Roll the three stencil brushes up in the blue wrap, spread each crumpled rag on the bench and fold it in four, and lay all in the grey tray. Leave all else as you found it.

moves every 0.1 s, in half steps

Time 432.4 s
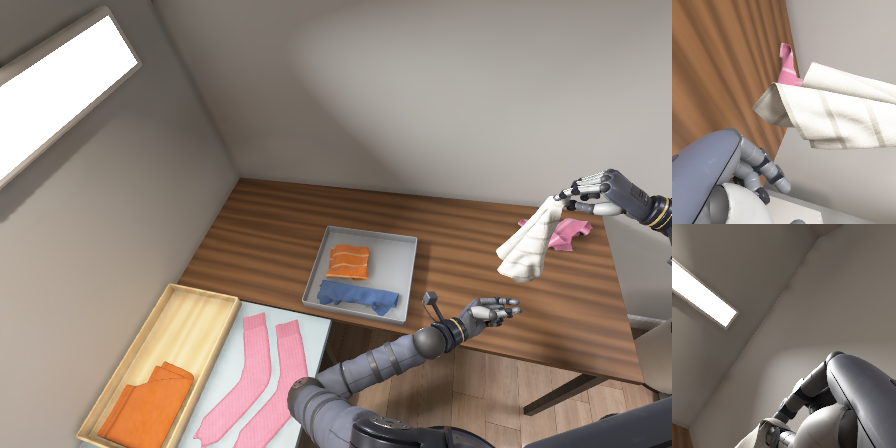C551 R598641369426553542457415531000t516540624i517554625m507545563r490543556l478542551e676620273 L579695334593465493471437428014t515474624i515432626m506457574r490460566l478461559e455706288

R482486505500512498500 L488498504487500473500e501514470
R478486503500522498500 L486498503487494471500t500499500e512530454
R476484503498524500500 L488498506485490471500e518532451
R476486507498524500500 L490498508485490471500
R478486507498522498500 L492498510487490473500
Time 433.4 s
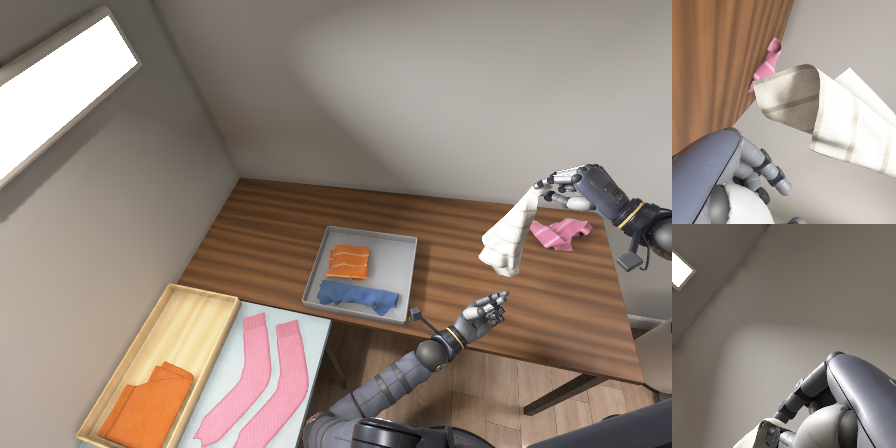C551 R588635372445556562468417546000t516540624i517554625m507545563r490543556l478542551e678647276 L573693339568429516452440436011t516472624i515435626m506457575r490460566l478461559e463716272

R482484505500520500500 L496498510489492476500
R478482507500522500500 L496496512487490471500i500501500
R478484507498524500500 L498500512485490471500e545524464
R480486507498524500500 L500500512487488473500t500499500e552524460
R482488505500524500500 L500500510489484478500e560522452
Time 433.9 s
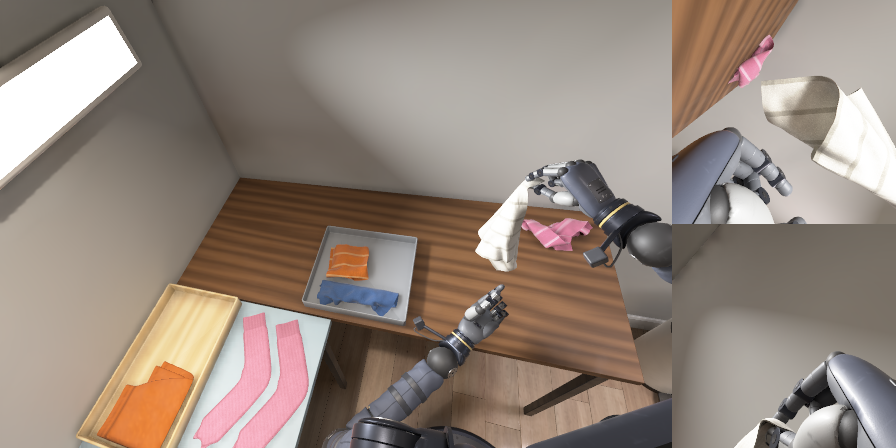C551 R583631374459557571478418553000t516540624i517554625m507545563r490543556l478542551e669659285 L572692343547417530444446437010t516471624i515435626m506457575r490460566l478461559e473721264

R482490503500522500500 L502498510491478484500e568520443
R484490501500522500500 L502498510490472492500e581518431
R486492501500520502500i505473485 L500500510492472498500e574512439
L500500506496484500500e537504473
Le498500510
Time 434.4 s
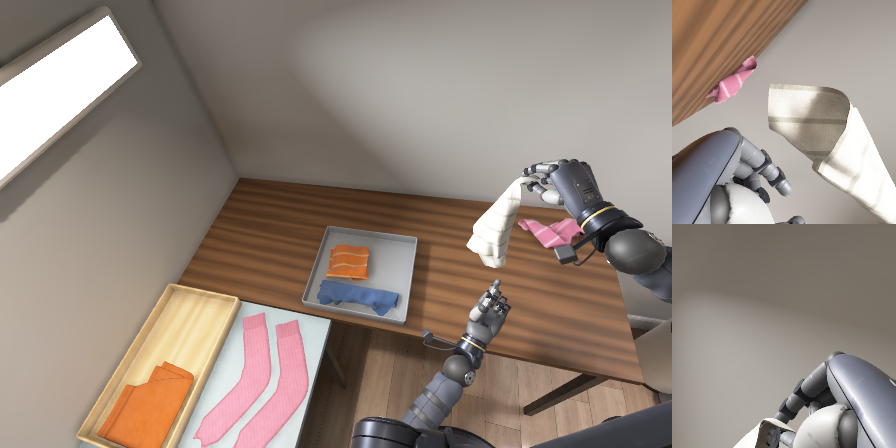C551 R581629375470557577487418556000t516540624i516554625m507545563r490543556l478542551e661662292 L571692346536417543454445431010t516471624i515435626m506457575r490460566l478461559e489725251

Le477498529
Le471496535
Le466494541
Le464492549
Le462488557
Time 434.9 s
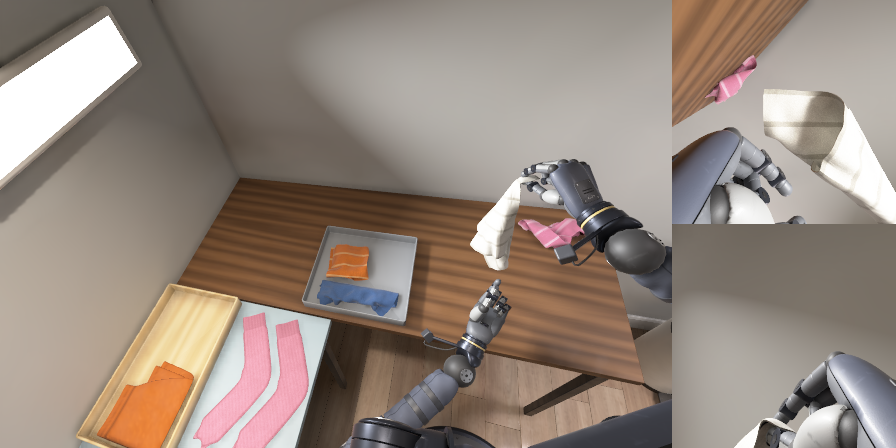C551 R581630375470557577487418556000t516540624i516554625m507545563r490543556l478542551e661662292 L571692346536417543454445431010t516471624i515435626m506457575r490460566l478461559e481724260

Le462484563
Le463480569
R498500500500502500500 L500500500500498500500t499500500i500501500e471478567
R494496502500508500500 L500500504498486500500t499499500e503494532
R490494502500516502500 L502500510494474498500
